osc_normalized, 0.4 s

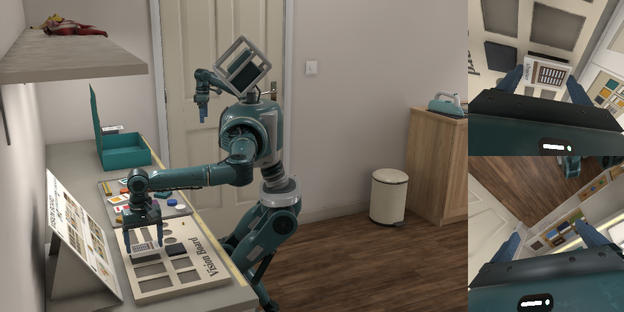R 280 -360 204, 0 0 -100, 0 100 0, 110. L 324 642 62, -1 0 -100, 90 43 -1, 85. Base. Camera -56 1843 767, 8 -94 -33, -100 -8 -2

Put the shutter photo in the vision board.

[0.000, 0.000, 0.000, 0.000, 0.000, 0.000, -1.00, 0.000, 0.004, -0.026, -0.001, 0.001, 0.005, -0.37, 0.000, 0.000, 0.000]
